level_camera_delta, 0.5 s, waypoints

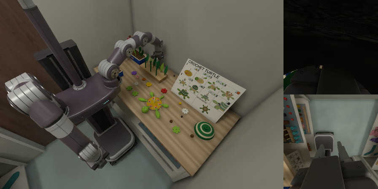R -239 753 130, 1 100 -1, -64 0 -77, 44. L 131 824 1031, 6 100 5, 62 0 -79, 51. Base. Camera 876, -4 79 61, 100 4 0

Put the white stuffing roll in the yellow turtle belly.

R500500500 L520412486508491490493 B500500500
